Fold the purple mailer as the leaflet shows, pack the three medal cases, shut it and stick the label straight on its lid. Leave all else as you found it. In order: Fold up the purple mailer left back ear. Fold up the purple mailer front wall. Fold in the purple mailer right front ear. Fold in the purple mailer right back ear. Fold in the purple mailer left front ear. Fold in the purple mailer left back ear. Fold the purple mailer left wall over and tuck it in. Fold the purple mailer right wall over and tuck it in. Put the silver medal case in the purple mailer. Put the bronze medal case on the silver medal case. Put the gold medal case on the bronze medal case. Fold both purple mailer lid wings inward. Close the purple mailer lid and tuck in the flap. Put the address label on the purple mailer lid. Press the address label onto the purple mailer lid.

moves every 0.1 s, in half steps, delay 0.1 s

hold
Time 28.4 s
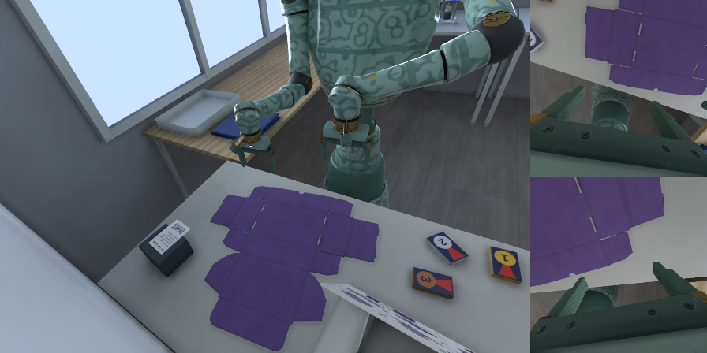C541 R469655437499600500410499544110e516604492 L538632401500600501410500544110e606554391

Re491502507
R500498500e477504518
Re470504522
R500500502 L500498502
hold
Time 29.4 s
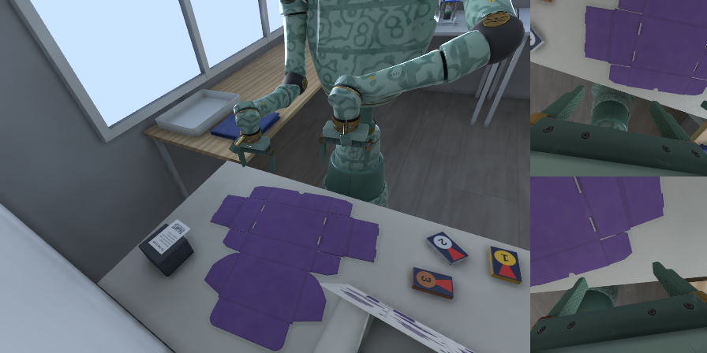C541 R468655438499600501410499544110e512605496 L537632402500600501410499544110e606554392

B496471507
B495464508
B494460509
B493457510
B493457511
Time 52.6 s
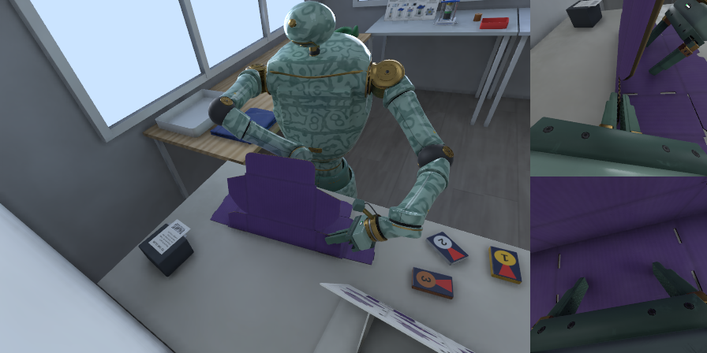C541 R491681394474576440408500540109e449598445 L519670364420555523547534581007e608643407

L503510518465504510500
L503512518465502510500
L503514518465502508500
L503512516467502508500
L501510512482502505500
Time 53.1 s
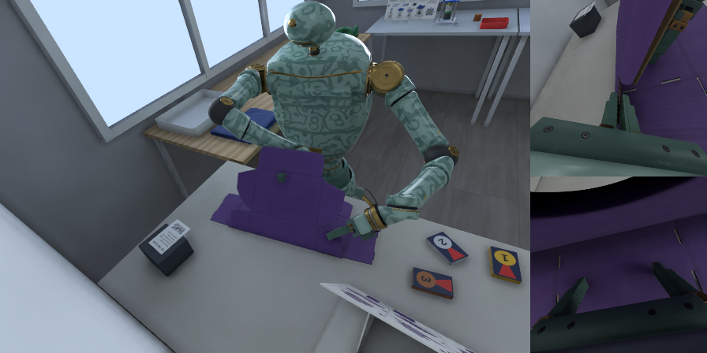C541 R491681394474576440408500540109e449598445 L521672368415552505543564564007e618650416

hold
L498506506500502498500
hold
hold
L498502504518502495500
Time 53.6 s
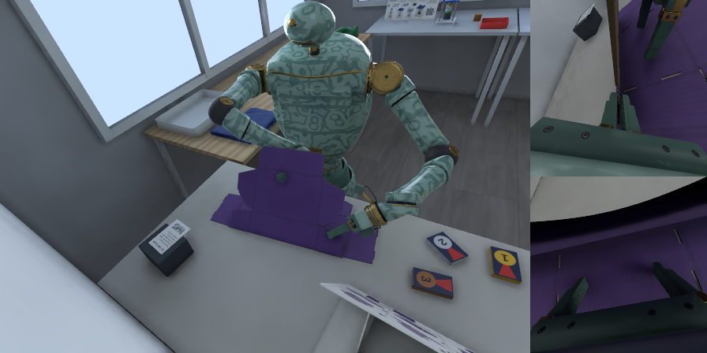C541 R491681395474576440408500539110e449598445 L521672369414550500541571557007e620652419

L496498500535504490500
L496496498539504489500
L498494496537502489500
L497494492537502489490
L495494486539500491510
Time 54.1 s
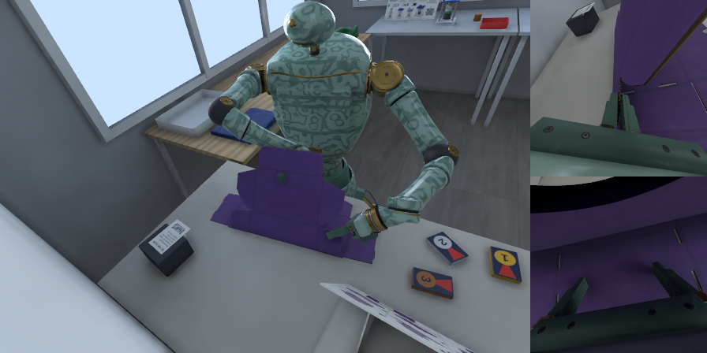C541 R491681395474576440408500539110e449598445 L520671368417554515546550573006e615647412

L495498486539500491503
L495498486537498489493
L495500486537496489500
L495498486537494490505
L497500490535490492500
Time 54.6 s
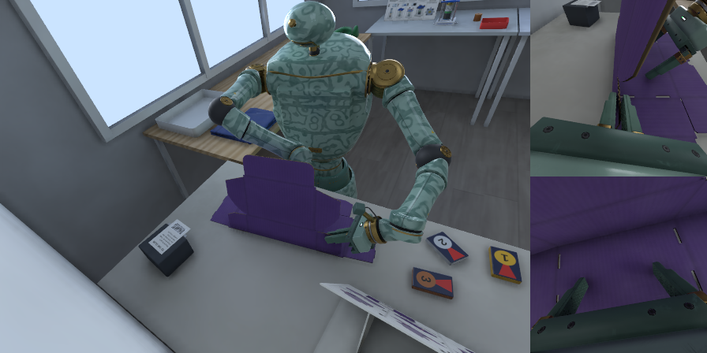C541 R491681395474576440408500539110e449598445 L519669364422553534548517586010e604641405

L496500496532484494506
L498500496530480494500
L498500496530480494507
L496500498530478494500
L494498498528476494506
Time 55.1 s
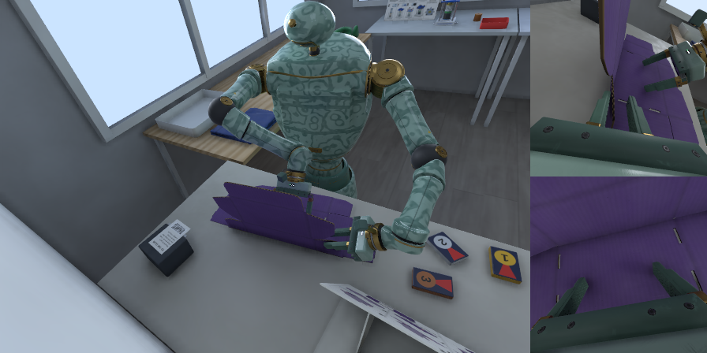C541 R491681395474576440408500539110e449598445 L518669363420546537535486593028e600639403

L494498496526476494500
L494498496527476492506
L492498495527476490500
L492498493527476490504e516490499
L491498491527476488500
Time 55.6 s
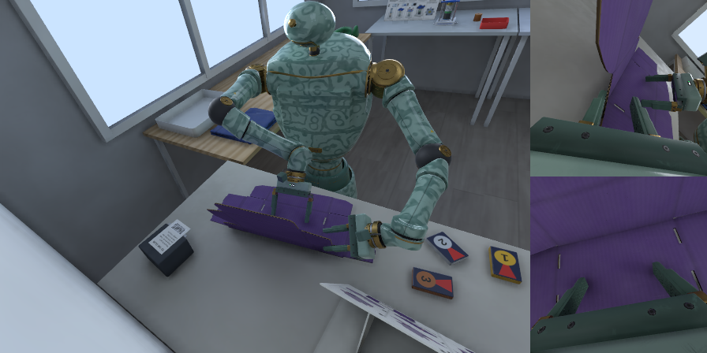C541 R491681395474576440408500539110e449598445 L516668362415544530511459591041e604640405

L491498491525476486503
L489500491523476486500
L495498490521478485500
L529480488511488491500
L563462486498500494500
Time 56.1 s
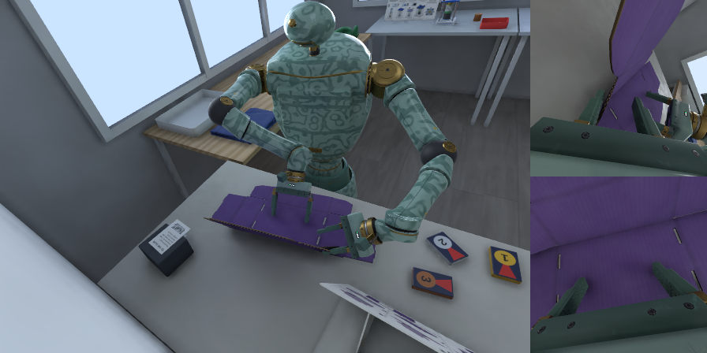C541 R491681395474576440408500539110e449598445 L514668360416550521484439578048e607636403

L558470496489512491500
R500510502504498500496 L534486508483522489500
R505482512506494500500 L517496513479526487500
R510454523508490501489 L515496517479526485500
R512454527512480501500 L513494521479526485500
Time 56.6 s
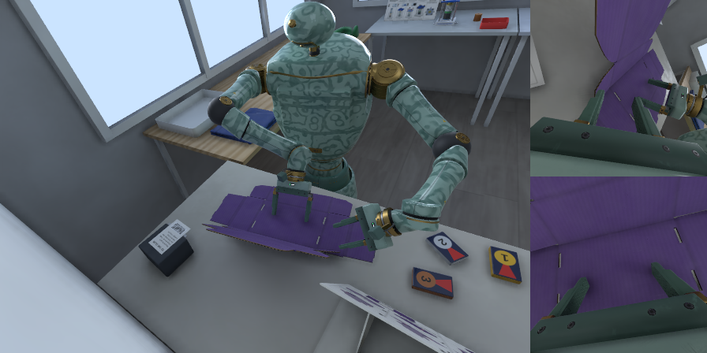C541 R492680396476577441407499537106e448597445 L525662360424560524489450586048e613630403

R512476531516470501490e473472516 L513498519477526484500
R512490531516466499500e473480516 L511500517479524485500
R512492531516466499490 L511498515479524485500
R512490531516466499500 L513498517477526484500
R512492533516468499490 L513498517477526484500
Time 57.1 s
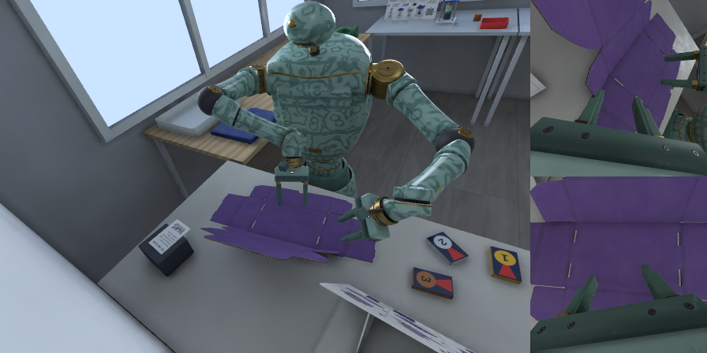C541 R495672404491584447401496511075e441589449 L529661365439575527505470595048e613626401

R512492533514468499500 L511500517479524485500
R510492531514466501490 L511498515479524487503
R512494531516466501500 L509498515479524485500
R514496531516466503491 L507498517479524485500
R516496529514466505500 L503498516479524485500
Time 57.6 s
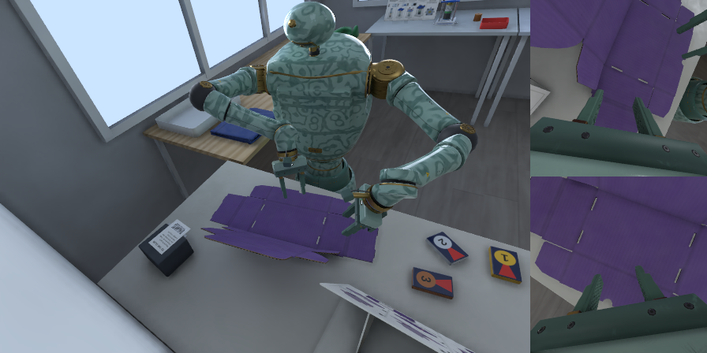C541 R499670412506591460402497478055e435586453 L532661369457588521525489596051e613622400

R518498527514466507491 L495502518479522481503
R520500525513468509500 L468508522482516477500
R520502523511468511491 L442514526486508475503
R523504522509466511500 L424516527488504473500
R525506522509466513492 L416520526488502473503
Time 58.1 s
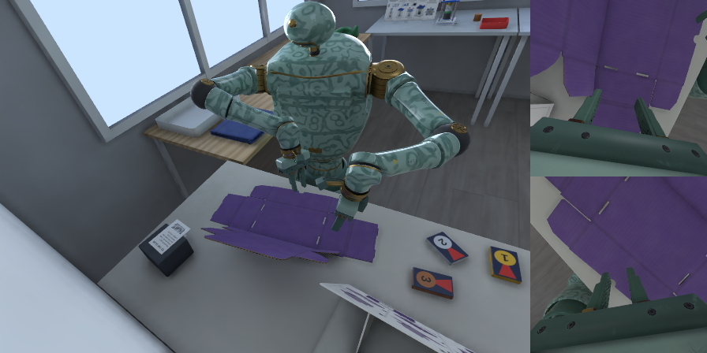C541 R504670419509596474415494448028e438584452 L526663374478597510540500591057e604619397

R525506522509468513500 L414524528488500473500
R525504520509468513491 L422532527488500475500
R525506520507466515500 L449560517493500485500
R525506520507466515495 L481582507496500496500
R527504518509468513500 L500566502
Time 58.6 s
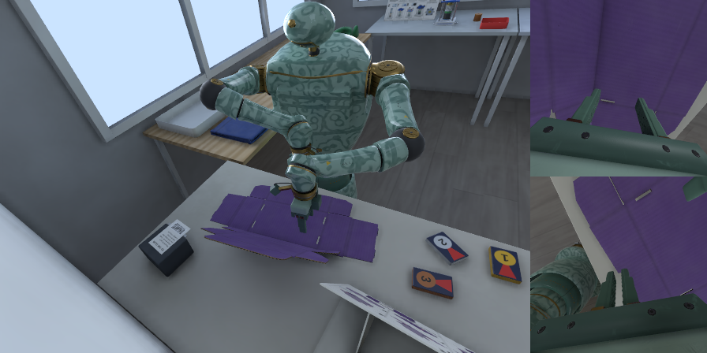C541 R511672425504599485437491423011e447584448 L505673381501600501541499591060e576618396

R525508520511470511495 L502538500
R517528515516476505500 L500524500
R509544509520484497500 L500522502
R504540502514492497500
R500526498506498498500
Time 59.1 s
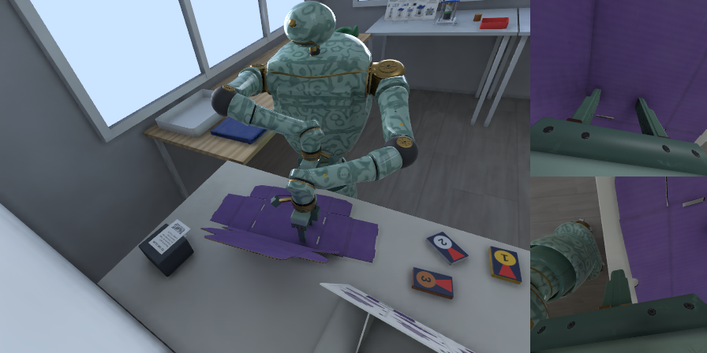C541 R516678429500600499459499409000e454591444 L505683381500600500541500591060e575625398

R500520498
R498518498
hold
R500502500
hold
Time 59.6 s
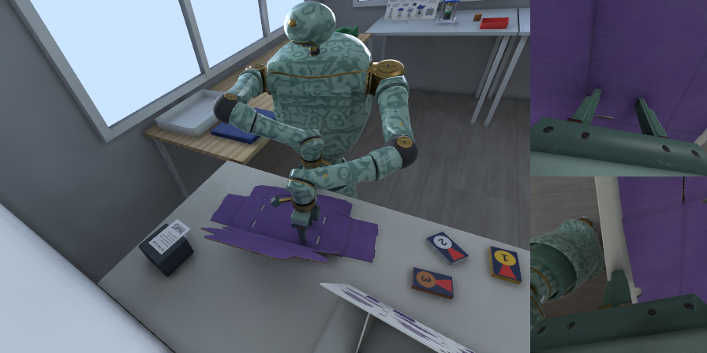C541 R516683429500600502460502408000e454596443 L505683381500600500541500591060e575625398

hold
R495504492
R489506485500498500500
R487506479
R487504479
R491490481
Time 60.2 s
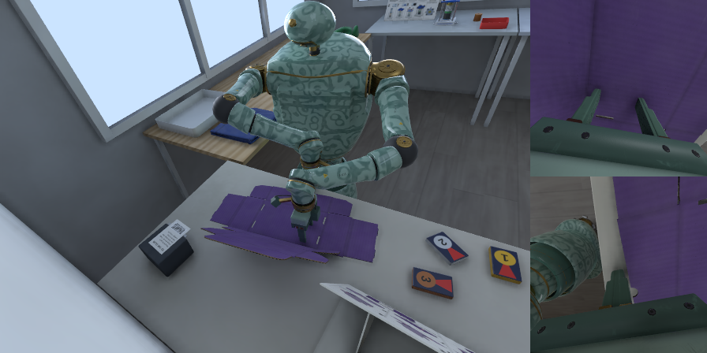C541 R515683427500600502461502408000e453596443 L505683381500600500541500591060e575625398

R495474488
R493458485490500503500
R490454477479500507500
R488454469475500510500 L502514502
R486458465475500510500
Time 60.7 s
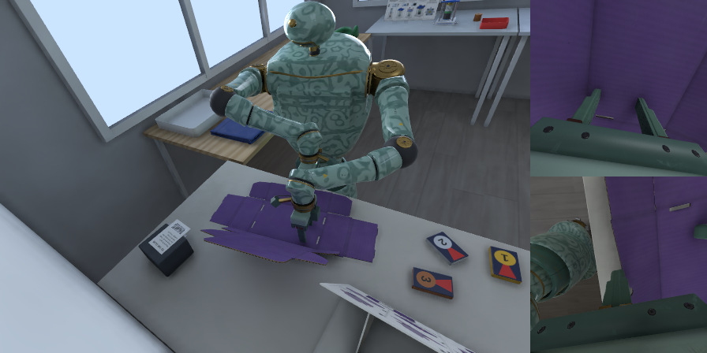C541 R513675424497600494461493408000e452590444 L505683381500600500541500591059e575625398

R490476473483500507500 L502516502
R495492488490500503500
R502496504483500507500
R504498522473500512500
R491514545477500510500
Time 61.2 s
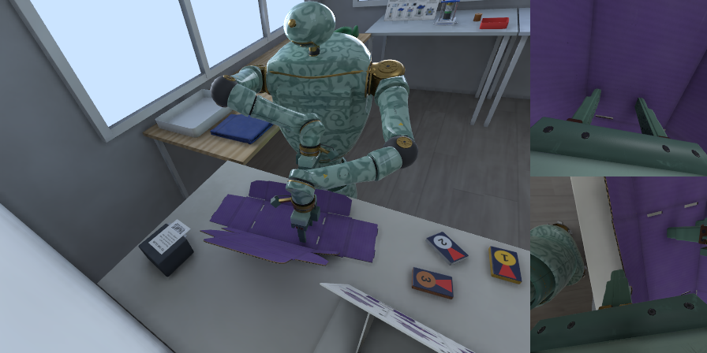C541 R512670422490597478462475411000e456582445 L505683381500600500541500591059e575625398

R470538562485500507500
R442548552488500505500
R427546537490500503500
R450528521494500502500
hold
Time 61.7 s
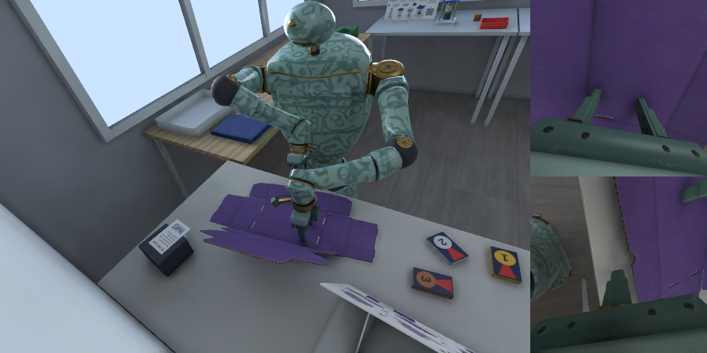C541 R500680435485592464463461415000e456582445 L505683381500600500541500591059e575625398

hold
hold
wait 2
R498502498
hold
R498500498
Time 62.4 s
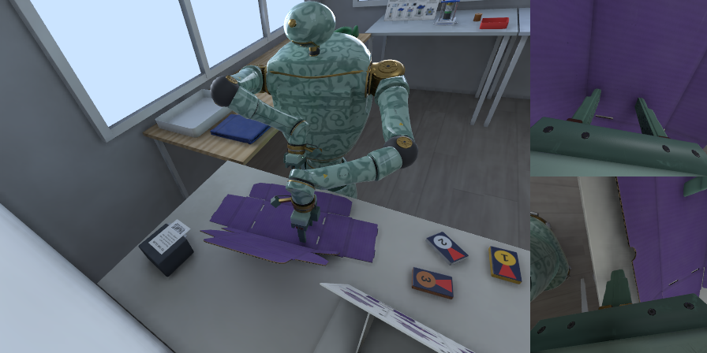C541 R500681435484592464464461416000e455582445 L505683381500600500541500591059e575625398

hold
hold
hold
R489504481496500502500
R479502462492500503500
R479484460
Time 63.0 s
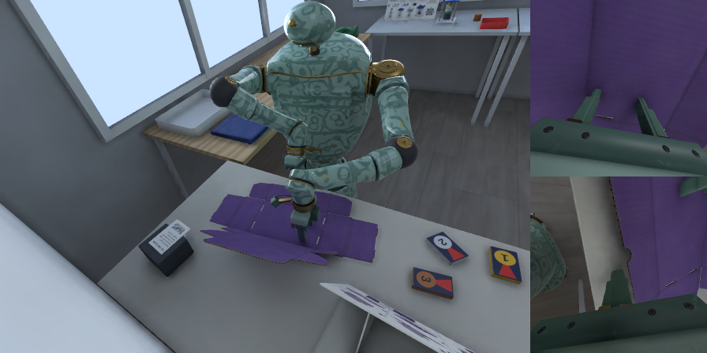C541 R498681432483591462464459416000e454583446 L505683381500600500541500591059e575625398

R482464465496500502500
R483458455494500504500
R481464449490500503500
R478472442488500505500
R476480440485500507500
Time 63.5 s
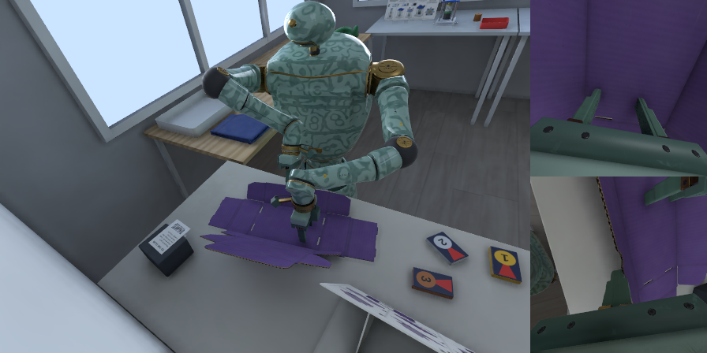C541 R493672422482588457465453419000e449577449 L505683381500600500541500591059e575625398

R476494440479500509500
R474508440473500510500
R476522444475502510500
R479530452479502509500e505550482
R488522473490500505500e495540490
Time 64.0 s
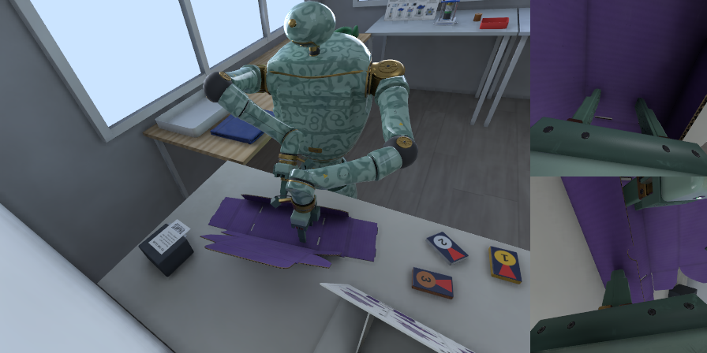C541 R487673407474576441470435430000e450579448 L505683381500600500541500591059e575625398

R494508494e494516498
R501494510506500498500e486502505
R508484527512500495500e481490511
R514480535517500493500
R515482539519500493500
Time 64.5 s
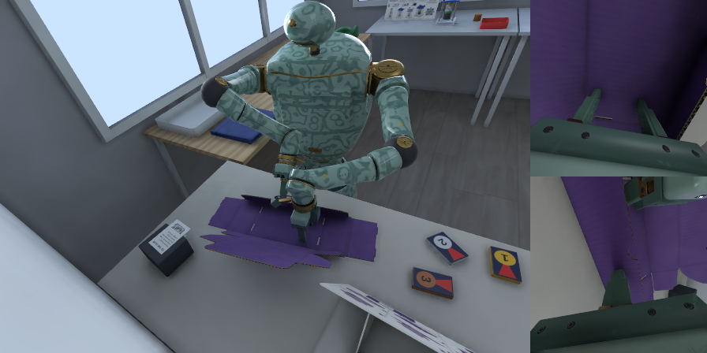C541 R488672409476579443469438428000e447583448 L505683381500600500541500591059e575624398

R517490541519500493500
R517498541517500493500
R519510543515502493500
R515516539512502495500
R510510523508500497500
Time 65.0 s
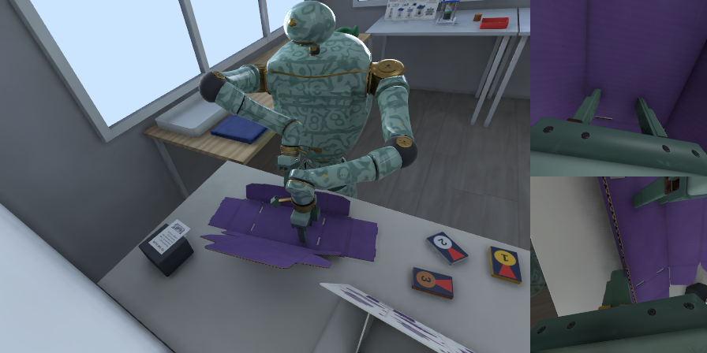C541 R492672420481588456465452420000e446579450 L505683381500600500541500591059e575624398

R503504508
hold
hold
R469502514512498497500
R438504530525496492500
R427504535529496488500
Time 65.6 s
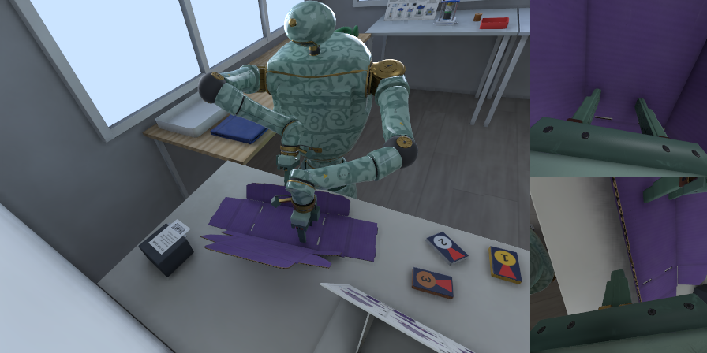C541 R491673423483591461465458416000e443580451 L505683381500600500541500591059e575624398

R429506535527496488500
R428512533523498492500
R424520531517498493500
R424528525510498497500e427548565
R427532515e431564565
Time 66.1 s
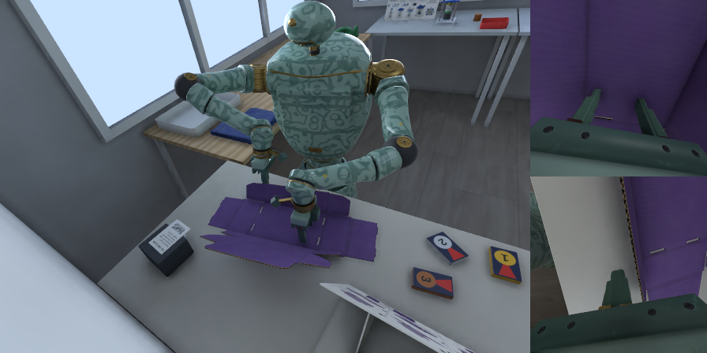C541 R470676433494598482465481408000e419583469 L505683381500600500541500591059e575624398

R445518490504500500500e459548543
R464500463506502498500
R475494452508502499500
R477492450508500497500
R484488441510500495500
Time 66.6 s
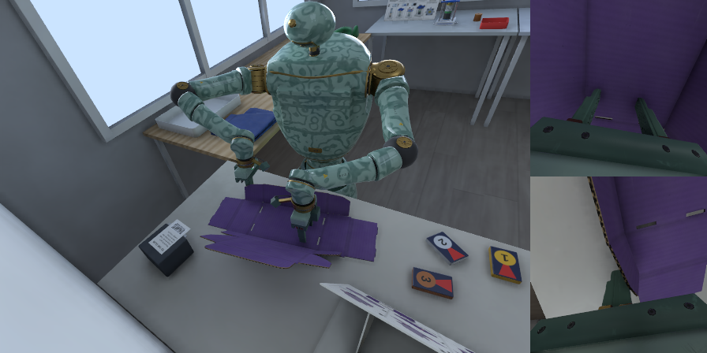C541 R456679429495599488464487407000e410593477 L505683381500600500541500591059e575625398

R499484434514500495500
R523484429512500495500
R543488435508500497500
R551494451
R552498468
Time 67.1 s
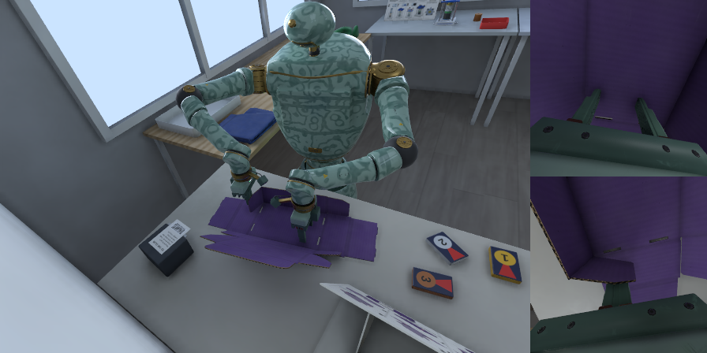C541 R459676411500600499464499407000e419593465 L505683381500600500541500591059e575625398

R553502484500500500500
R556508496
R558514508
R555516518
R533510514
